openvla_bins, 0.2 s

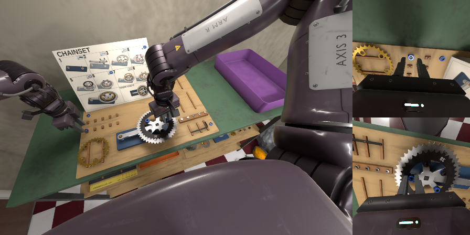R -45 5 534, 0 56 83, -84 45 -31, 16. L -447 45 554, 0 56 83, -33 -78 53, 30. Base. Camera 1388, 0 -56 -83

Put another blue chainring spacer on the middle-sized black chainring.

128 130 131 128 128 128 0 128 128 128 128 128 128 69 128 128 128
